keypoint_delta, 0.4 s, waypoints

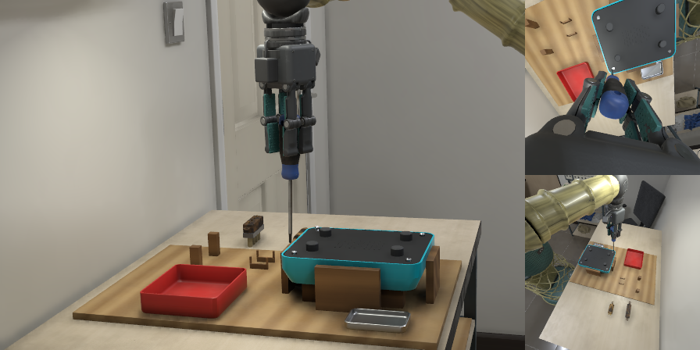R 31 218 1294, 0 100 0, 61 0 -79, 30. Base. Camera 1339, -1 20 98, 100 4 0

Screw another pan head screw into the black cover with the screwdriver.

R500498499511500461489500539 B501500500
